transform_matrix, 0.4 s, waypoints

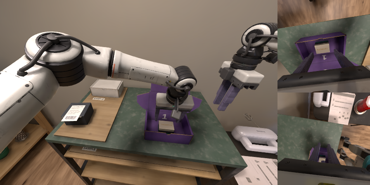R 538 -276 1081, 0 0 -100, -100 -3 0, 30. L 513 -70 984, 26 1 -96, -3 100 0, 89. Base. Camera 157 13 1373, 81 12 -57, 15 -99 0
right matrix: 0.029 -1.000 0.002 0.538 -1.000 -0.029 0.000 -0.276 0.000 -0.002 -1.000 1.081; gripper: 0.030
left matrix: -0.964 -0.027 0.264 0.513 -0.026 1.000 0.007 -0.070 -0.264 0.000 -0.964 0.984; gripper: 0.089
base: 0.000 0.000 0.000

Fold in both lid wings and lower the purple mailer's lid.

right matrix: 0.028 -1.000 -0.007 0.555 -1.000 -0.028 -0.001 -0.258 0.001 0.007 -1.000 1.094
left matrix: -0.965 0.111 0.238 0.505 0.115 0.993 0.001 -0.017 -0.236 0.028 -0.971 1.031; gripper: 0.049
